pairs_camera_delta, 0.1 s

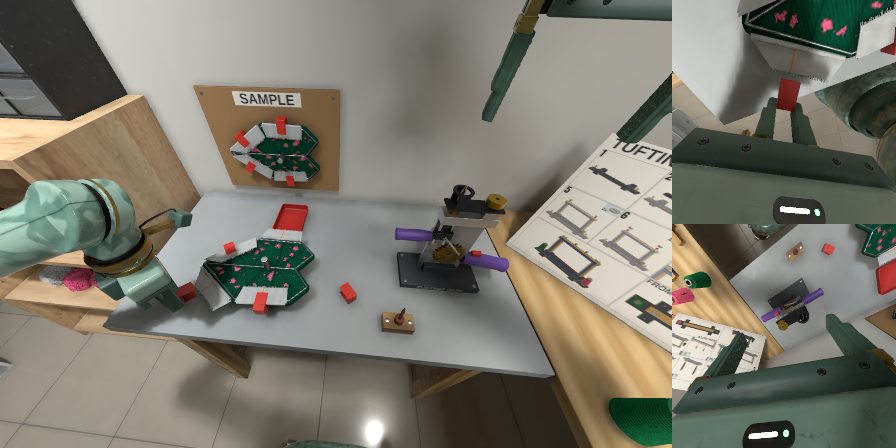R 222 -107 226, 0 68 73, -91 -30 28, 110. L -296 135 409, -3 71 71, 74 49 -45, 21. Base. Head 5 47. Camera 475, 0 -69 -73

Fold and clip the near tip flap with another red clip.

R: position x=+0 y=+0 z=+1 | L: position x=-6 y=+15 z=+5 rotation rx=-6.5 ry=-4.3 rz=+3.7 grip=-21 | base forward=+0 left=+0 turn_left=+0.0
